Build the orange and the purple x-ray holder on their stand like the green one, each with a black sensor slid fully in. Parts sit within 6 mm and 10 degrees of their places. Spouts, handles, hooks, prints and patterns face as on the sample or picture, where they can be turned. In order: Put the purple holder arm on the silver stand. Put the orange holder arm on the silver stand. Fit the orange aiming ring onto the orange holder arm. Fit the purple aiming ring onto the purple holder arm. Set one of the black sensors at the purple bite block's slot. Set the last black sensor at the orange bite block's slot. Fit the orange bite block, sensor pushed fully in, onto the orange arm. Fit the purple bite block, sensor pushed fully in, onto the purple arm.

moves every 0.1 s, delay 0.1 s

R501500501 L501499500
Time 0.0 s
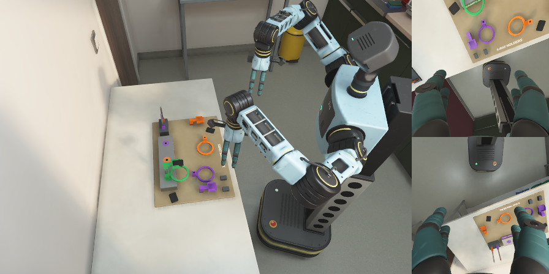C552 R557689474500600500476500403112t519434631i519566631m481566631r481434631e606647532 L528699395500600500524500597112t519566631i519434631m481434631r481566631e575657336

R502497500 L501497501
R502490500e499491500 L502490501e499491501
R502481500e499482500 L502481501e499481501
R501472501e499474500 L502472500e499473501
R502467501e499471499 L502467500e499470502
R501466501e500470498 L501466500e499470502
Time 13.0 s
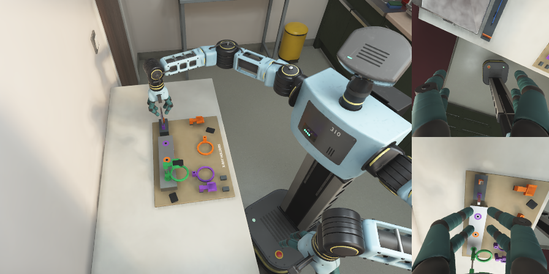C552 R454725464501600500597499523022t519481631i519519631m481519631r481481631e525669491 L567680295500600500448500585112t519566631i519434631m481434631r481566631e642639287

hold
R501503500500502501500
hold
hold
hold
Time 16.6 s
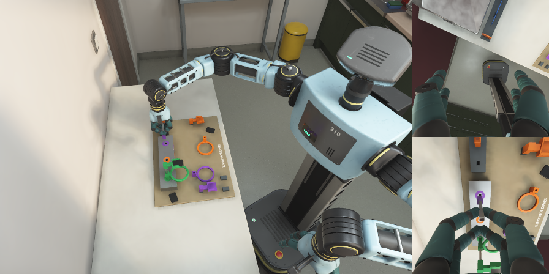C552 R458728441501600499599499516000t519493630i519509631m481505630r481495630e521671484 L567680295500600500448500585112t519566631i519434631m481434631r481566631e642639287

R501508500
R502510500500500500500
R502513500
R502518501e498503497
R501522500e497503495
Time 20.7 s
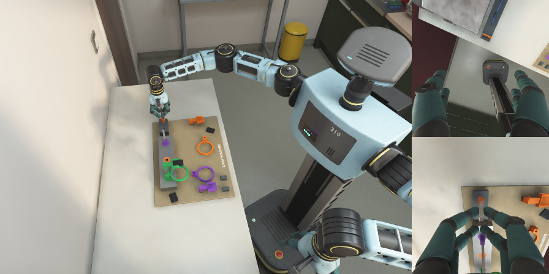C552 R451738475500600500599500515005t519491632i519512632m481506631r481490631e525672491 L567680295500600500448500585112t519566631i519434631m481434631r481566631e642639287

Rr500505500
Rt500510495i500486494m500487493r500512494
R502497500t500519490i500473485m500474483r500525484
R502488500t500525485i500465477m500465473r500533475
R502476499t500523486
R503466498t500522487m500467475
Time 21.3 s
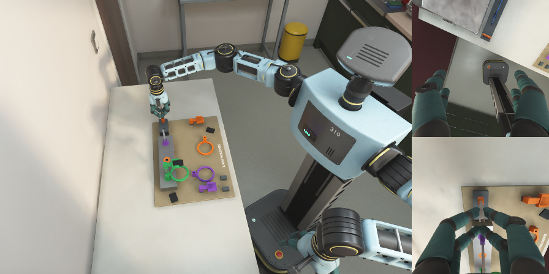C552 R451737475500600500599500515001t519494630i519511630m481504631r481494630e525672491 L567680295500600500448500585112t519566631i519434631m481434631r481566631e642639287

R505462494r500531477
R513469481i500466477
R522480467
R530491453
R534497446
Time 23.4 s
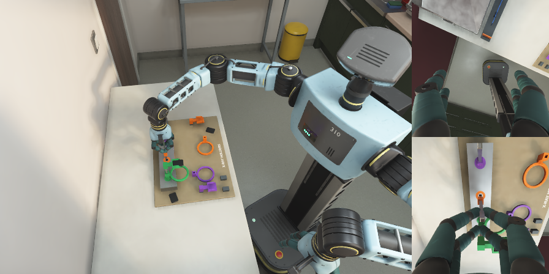C552 R461728417500600500599500515000t519494630i519511630m481504631r481495630e515671472 L567680295500600500448500585112t519566631i519434631m481434631r481566631e642639287

R500499501
hold
hold
R501500500
hold
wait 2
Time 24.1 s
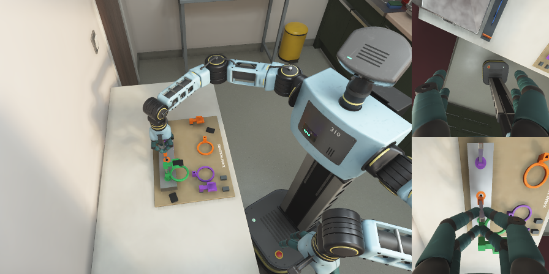C552 R461729417500600500599500515000t519494630i519510630m481504631r481495630e515671472 L567680295500600500448500585112t519566631i519434631m481434631r481566631e642639287

R501501501500499498500
R501503501500499497500
R501506501
R501508501
R501510500
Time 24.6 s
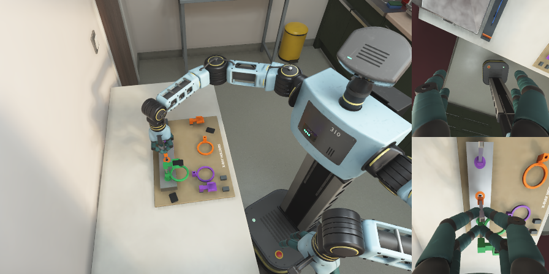C552 R461730418503600500599497516000t519494630i519510630m481504631r481495630e515672471 L567680295500600500448500585112t519566631i519434631m481434631r481566631e642639287

R501513500
R501519500
R501522501
R501518501
hold
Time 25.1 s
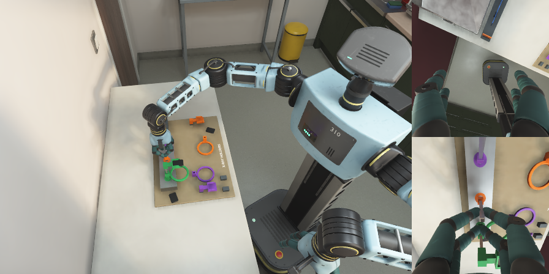C552 R461737418503600500599497516000t519494630i519510630m481504631r481495630e515674470 L567680295500600500448500585112t519566631i519434631m481434631r481566631e642639287

hold
hold
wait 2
R501500500t500511495i500480490m500482489r500517490
Rt500499500i500499500m500501500r500501500
R502499500t500498500i500502500m500502500r500498500
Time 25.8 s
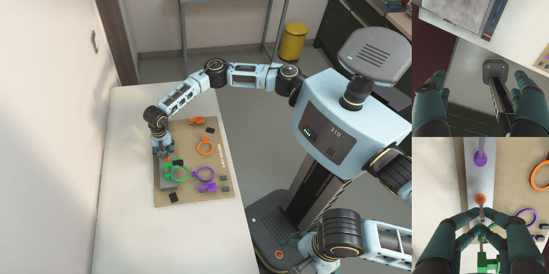C552 R461739418503600500599497516001t519493630i519511630m481504631r481494630e515675470 L567680295500600500448500585112t519566631i519434631m481434631r481566631e642639287

R502498501t500496500i500504500m500504500r500496500
R502489501500501500500t500490500i500511500m500512500r500489500
R503478503500503500500t500475500i500524499m500524500r500478500
R509468508500510500500t500473500i500525500m500528500r500473500
R516465516500518500500t500481500i500516500r500479500
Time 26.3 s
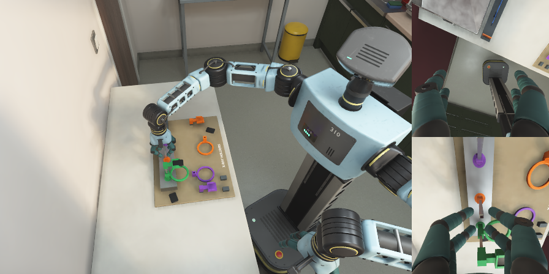C552 R461735418503600500599497514034t519476631i519526631m481521632r481480631e515674471 L567680295500600500448500585112t519566631i519434631m481434631r481566631e642639287

R525470525500529501500
R532477532500538501500
R537486537500545500500i500501500
R540493540500549500500
R542501542501552499500r500499500
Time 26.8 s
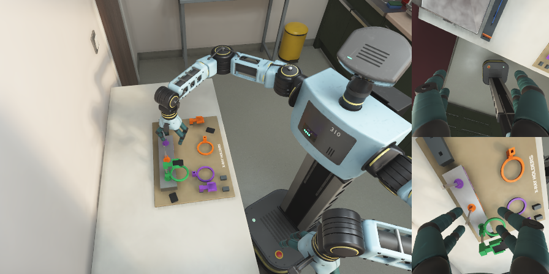C552 R472724429500600499595499467058t519463631i519537631m481537631r481463631e521670485 L567680295500600500448500585112t519566631i519434631m481434631r481566631e642639287

R544506543501553499500
R544513544501554499500
R544521543500554499500
R541531540500550499500
R536541535500544499500
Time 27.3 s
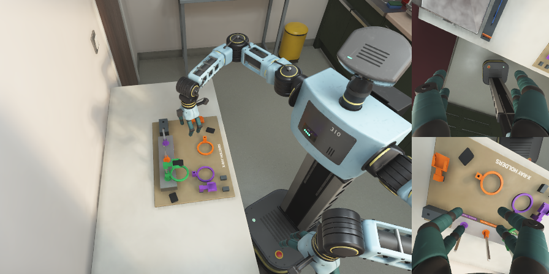C552 R489729447499600499546500411058t519463631i519537631m481537631r481463631e537668504 L567680295500600500448500585112t519566631i519434631m481434631r481566631e642639287

R528550527501534499500
R520553520501524499500
R513548512501514500500
R507538506500507500500
R504523502
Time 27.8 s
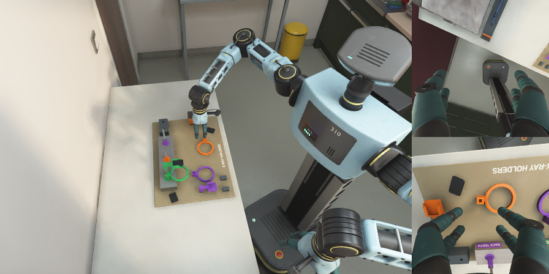C552 R498749456500600500507500400058t519463631i519537631m481537631r481463631e546667510 L567680295500600500448500585112t519566631i519434631m481434631r481566631e642639287

R503511501
hold
hold
hold
hold
R500510500t500512500i500488500m500488500r500512500
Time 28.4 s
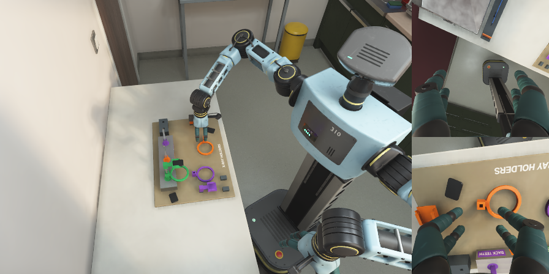C552 R498753457500600500506500400058t519463631i519537631m481537631r481463631e545667509 L567680295500600500448500585112t519566631i519434631m481434631r481566631e642639287

R500519500500501500500
R500523500t500512500i500488500m500488500r500512500
R500520500t500512500i500488500m500488500r500512500
R501512500t500511500i500488500m500488500r500512500
Rt500511500i500488500m500488500r500512500
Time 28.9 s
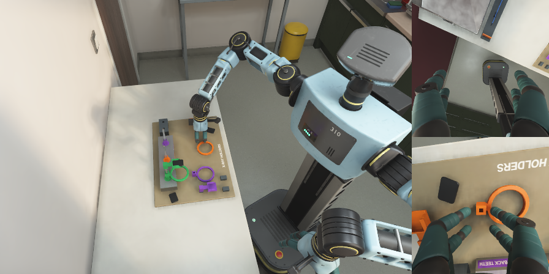C552 R498761457500600500505500400028t519479631i519523631m481522631r481477631e543669508 L567680295500600500448500585112t519566631i519434631m481434631r481566631e642639287

Rt500503499i500494498m500494498r500506498
Rt500511496i500483493m500483493r500517493
R501500500t500518491i500472485m500473485r500526485
Rt500522489i500468481m500470482r500530482
Ri500468481m500477486r500523486
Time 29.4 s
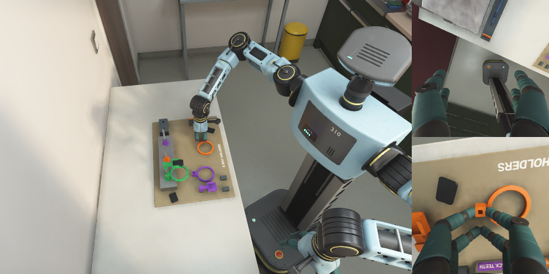C552 R498761457500600500505500400011t519487630i519514630m481505627r481494626e542669507 L567680295500600500448500585112t519566631i519434631m481434631r481566631e642639287

R501497500i500469482m500479487r500521487
R501487499500499500500t500520490
R500474498500498500500i500470483m500480487r500520488
R497463496500495500500t500519491i500471484m500480488
R494455493500491500500r500519489
R489453487500485500500m500481488
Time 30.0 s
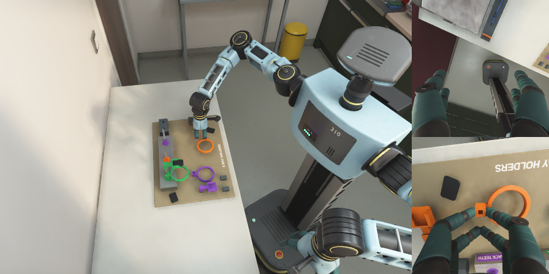C552 R498755456500600500507500400011t519487630i519514630m481505627r481495627e544668508 L567680295500600500448500585112t519566631i519434631m481434631r481566631e642639287

R484452481500478500500
R478455473500470500500
R472459467500462500500t500518492i500472485m500481489
R465466460500454500500
R461472455500449500500
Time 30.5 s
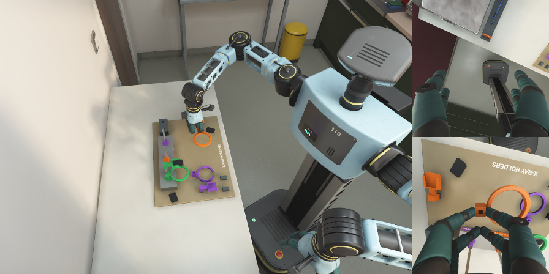C552 R490736448500600500540500408011t519487630i519514630m481505627r481495627e539668505 L567680295500600500448500585112t519566631i519434631m481434631r481566631e642639287

R458477451500444500500
R456481448500442501500i500473485m500482489r500518490e458506448
R456484447500441501500
R457486449500442501500t500517492i500473486m500483490r500517490
R463490457500450501500
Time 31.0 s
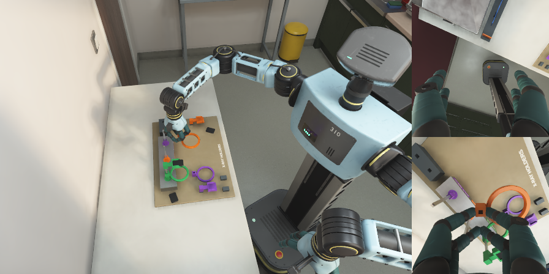C552 R473727428501600500593499463011t519487630i519514630m481505627r481495627e522672486 L567680295500600500448500585112t519566631i519434631m481434631r481566631e642639287

R472495467500461501500i500474486
R483499480500476502500
hold
hold
hold
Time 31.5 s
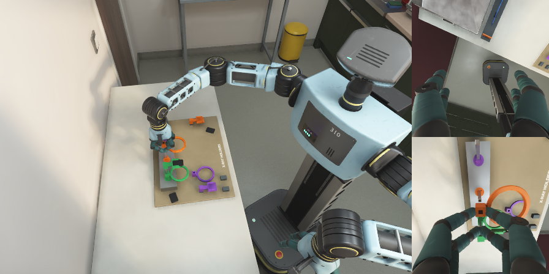C552 R462725415501600501599499514011t519487630i519514630m481505627r481495627e515672470 L567680295500600500448500585112t519566631i519434631m481434631r481566631e642639287

hold
hold
R500500505500500498500
R500500510500499497500
R500502510500499497500t500516493i500474487m500484491r500516491
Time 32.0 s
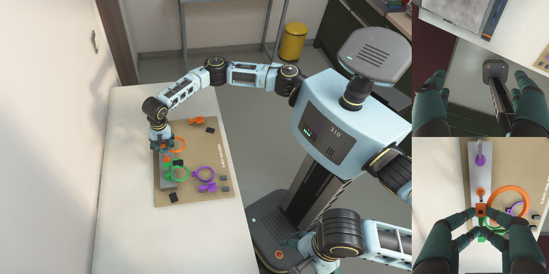C552 R461725415501600501599499515011t519487630i519514630m481505627r481495627e515672470 L567680295500600500448500585112t519566631i519434631m481434631r481566631e642639287

R501504506
R501507502
R501509500
R501513500
R501515500
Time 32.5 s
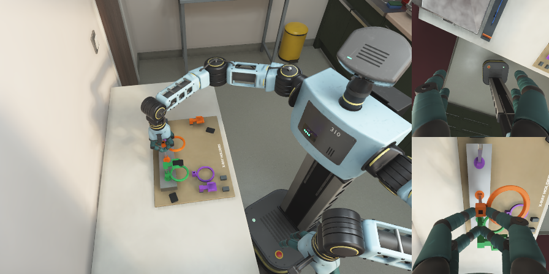C552 R461728417503600501599497516011t519487630i519514630m481505627r481495627e515673470 L567680295500600500448500585112t519566631i519434631m481434631r481566631e642639287

R502512501
hold
R501504501
hold
hold
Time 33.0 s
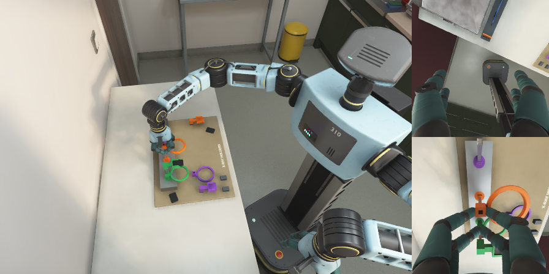C552 R461731417503600501599497516011t519487630i519514630m481505627r481495627e515674470 L567680295500600500448500585112t519566631i519434631m481434631r481566631e642639287

hold
R501513501
R501525501
R501538501
R500543501
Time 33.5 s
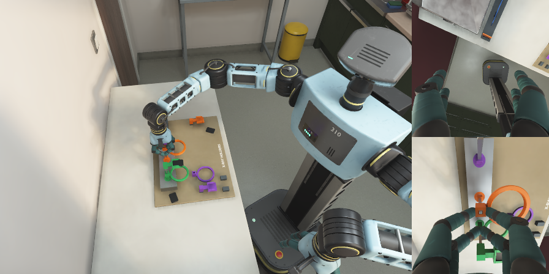C552 R461735417503600501599497516011t519487630i519514630m481505627r481495627e515676470 L567680295500600500448500585112t519566631i519434631m481434631r481566631e642639287

R500541501500500500500
R500533501
R501521501
R501512501
hold
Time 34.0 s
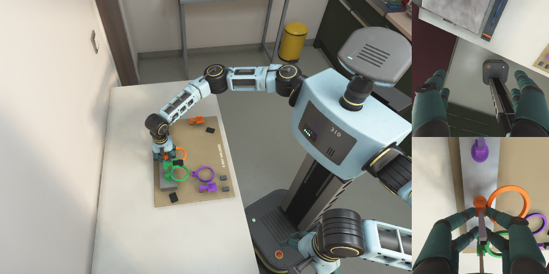C552 R461748417503600501599497516011t519487630i519514630m481505627r481495627e515681468 L567680295500600500448500585112t519566631i519434631m481434631r481566631e642639287

hold
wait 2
R500502501t500508497i500486495m500492496r500508496
R501500500t500499500i500499500m500501500r500501500
Rt500498500i500502500m500502500r500498500
R501498500t500496500i500504500m500504500r500496500
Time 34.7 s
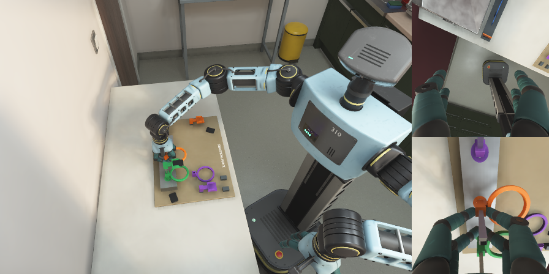C552 R461748417503600502599497516012t519486630i519514630m481506628r481494628e515681467 L567680295500600500448500585112t519566631i519434631m481434631r481566631e642639287

R501489501t500489500i500511500m500513501r500486501
R502477501t500476501i500525500m500526503r500473503
R504465501500499501500t500481501i500520500m500525503r500475503
R507458500500498500500i500513500m500519502r500481502
R512455499500496500500
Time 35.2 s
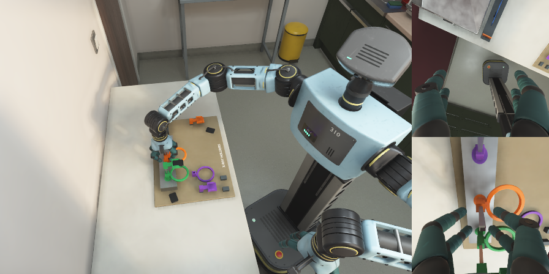C552 R461742417503600501599497516051t519466631i519533631m481527631r481473630e515679469 L567680295500600500448500585112t519566631i519434631m481434631r481566631e642639287

R518455499500493500500m500505500r500495500
R528458498500490500500
R538463498500486500500r500498500
R550474497500482500500m500501500
R558485496500479500500
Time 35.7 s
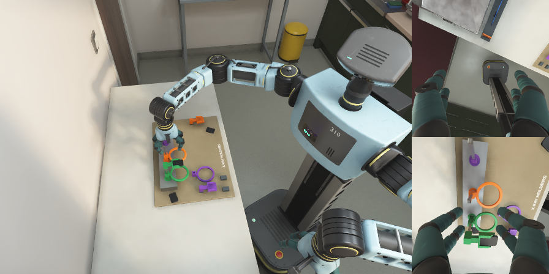C552 R469725416502600501596498526058t519463631i519537631m481537631r481463631e517673476 L567680295500600500448500585112t519566631i519434631m481434631r481566631e642639287

R563498496499477500500e512497524
R565510495499476500500e511498520
R562523495499477499500
R557535496499479499500
R547547497499483499500
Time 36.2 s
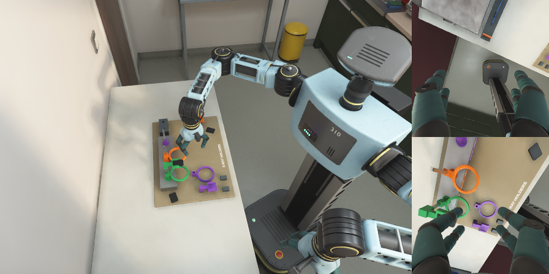C552 R494724415499600501584500555058t519463631i519537631m481537631r481463631e522672486 L567680295500600500448500585112t519566631i519434631m481434631r481566631e642639287

R538555497499487499500
R527561498499490499500
R519561499
R511553500500496500500
R506541501
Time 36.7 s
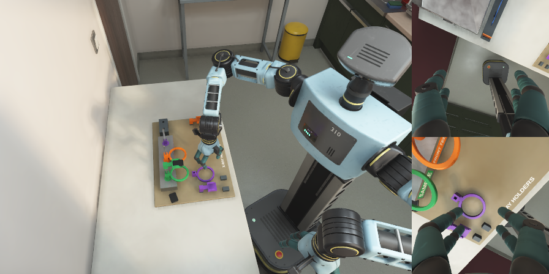C552 R509749413500600500572500570058t519463631i519537631m481537631r481463631e523679487 L567680295500600500448500585112t519566631i519434631m481434631r481566631e642639287

R504525501
hold
hold
hold
hold
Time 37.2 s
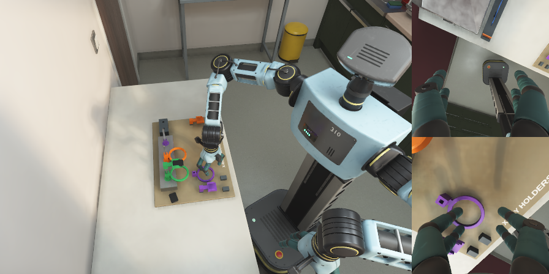C552 R510757413500600500571500571058t519463631i519537631m481537631r481463631e523681486 L567680295500600500448500585112t519566631i519434631m481434631r481566631e642639287

R500507500t500505500i500495500m500495500r500505500
R499514500499500500500
R500518500t500505500i500495500m500495500r500505500
R500515500t500505500i500495500m500495500r500505500
R501509500t500505500i500495500m500495500r500505500
